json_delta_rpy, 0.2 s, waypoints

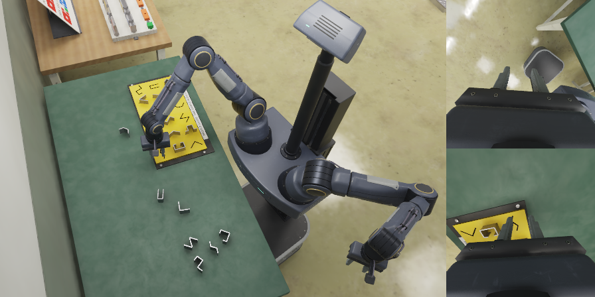R 435 -317 80, 0 0 -100, 92 -40 0, 33. L 152 500 198, 0 0 -100, 48 -88 0, 45. Base. Camera 789 483 1457, -36 -41 -84, -80 60 6

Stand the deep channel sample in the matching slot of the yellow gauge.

{"right": {"position": {"x": 24.8, "y": 47.5, "z": -0.3}, "rotation": {"roll": -0.1, "pitch": 0.0, "yaw": -4.0}}, "left": {"position": {"x": 0.2, "y": 0.4, "z": -0.2}, "rotation": {"roll": -0.1, "pitch": 0.0, "yaw": 0.0}}, "base": {"forward": 0.0, "left": 0.2, "turn_left": 0.0}}
